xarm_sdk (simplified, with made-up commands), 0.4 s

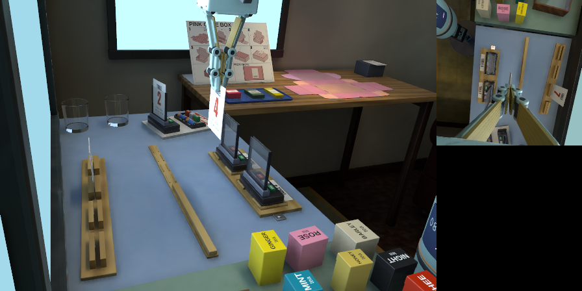R 712 -145 1167, 3 -1 -100, 95 31 3, 0. Base. Camera 771 754 1402, -7 -91 -41, -100 5 7
arm.set_servo_cartesian([711.6, -145.4, 1166.8, 178.4, 1.0, 107.9])
arm.set_gripper_position(0)
base.move(0.0, 0.0, 0.0)

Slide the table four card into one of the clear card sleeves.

arm.set_servo_cartesian([610.9, -121.3, 1163.0, 179.8, 0.1, 108.9])
arm.set_gripper_position(2)
base.move(-0.1, -0.1, 0.0)
